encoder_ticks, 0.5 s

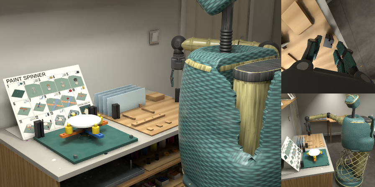R joints 97 62 86 97 94 92 -103, 756 -418 120, 0 0 -100, -66 -75 0, 48. Torso joints 615. Base. Camera -879 1062 731, 77 -57 -29, -60 -80 -1
3155,2756,3024,3157,3114,3090,874,48,615,0,0,2048

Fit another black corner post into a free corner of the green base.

3142,2756,3011,3159,3105,3072,866,48,615,0,0,2048
